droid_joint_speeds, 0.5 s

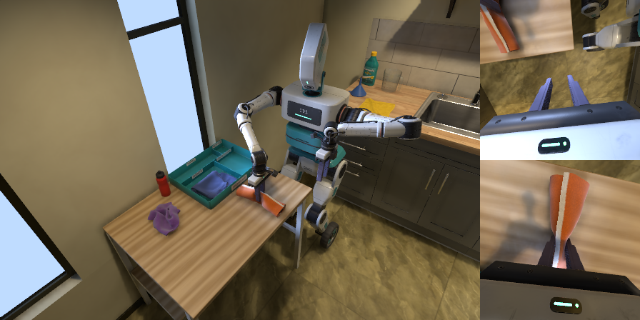R joints 97 2 -114 64 -73 72 -34, 530 -2 39, 0 0 -100, 100 3 0, 24. L joints 132 60 -121 137 104 -79 -20, 327 228 162, 9 -1 -100, -100 0 -9, 40. Torso joints 330. Base. Camera 1356 675 1132, -56 -55 -62, -65 75 -7

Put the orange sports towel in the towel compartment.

[0.08, 0.02, 0.05, 0.03, 0.04, 0.08, 0.00, 0.88, 0.00, 0.00, 0.00, 0.00, 0.00, 0.00, 0.00, 0.69, 0.000, 0.000, 0.000, 0.000]
